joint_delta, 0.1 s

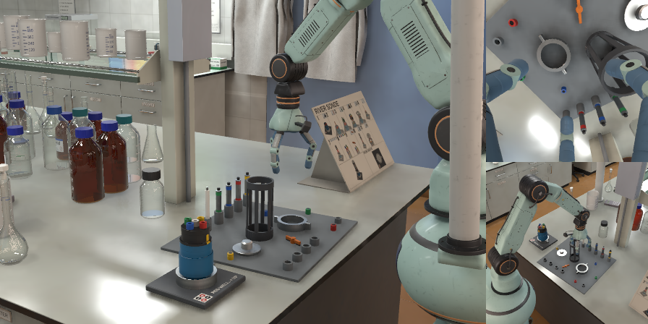R joints 11 23 109 2 44 -42, 452 -83 997, -1 1 -100, 86 50 0, 93, tips 0 -55 147, 47 27 147, -47 27 147. Torso joints 313. Base. Camera -303 1311 1446, 52 -81 -27, -84 -54 1

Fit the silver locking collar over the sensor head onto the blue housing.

R530542507501448462501t500500500i500500500m500500500 B500500500
